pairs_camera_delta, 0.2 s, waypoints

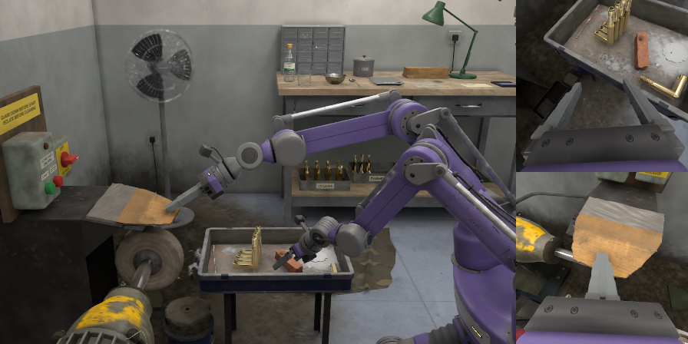R -221 90 1226, -84 54 -4, -25 -33 91, 0. L 94 291 1566, -41 50 76, 80 -21 57, 80. Camera 971, 0 -94 -34

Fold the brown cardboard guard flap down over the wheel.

R: position x=+9 y=-19 z=-3 rotation rx=+0.0 ry=-0.4 rz=-0.4 grip=+40 | L: position x=+0 y=+0 z=+0 rotation rx=-0.1 ry=+0.1 rz=+0.0
